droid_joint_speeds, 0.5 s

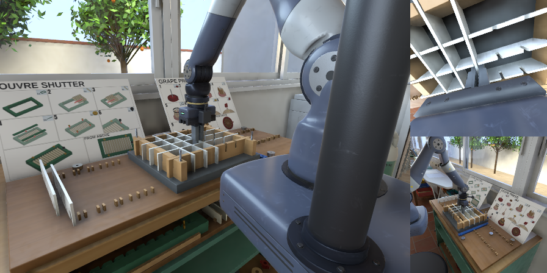R joints -13 44 100 0 36 -3, 457 88 79, 0 0 -100, 27 -96 0, 4. Torso joints 513. Base. Camera -182 360 317, 87 -40 -29, -42 -91 2

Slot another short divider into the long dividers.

[0.00, 0.00, 0.00, 0.00, 0.01, 0.00, 0.87, 0.000, 0.000, 0.000, 0.000]
